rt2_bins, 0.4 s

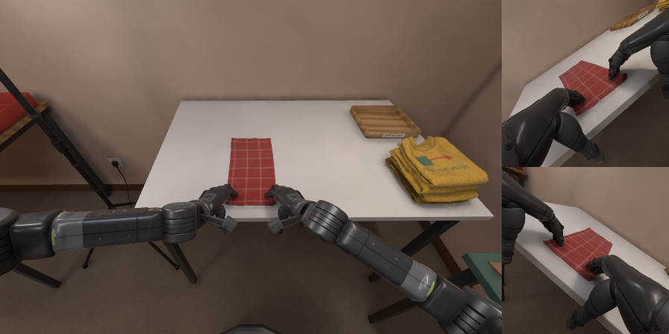R 463 -70 783, 16 23 -96, 94 25 22, 96, tips 15 -13 123, 21 106 124, 4 107 125, -12 107 121, -28 104 102. L 465 67 783, 16 -23 -96, -95 23 -21, 96, tips 15 12 123, 21 -105 124, 4 -107 125, -13 -107 122, -28 -103 103. Base. Head 0 42. Camera 111 0 1347, 69 0 -72, 0 -100 0

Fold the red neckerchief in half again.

0 121 128 122 135 101 128 0 128 128 128 128 128 128 127 127 128 128 128 128 128 128 128 120 127 122 121 99 128 0 128 128 128 128 128 128 128 128 128 128 128 128 128 128 128 128 128 128 128 128
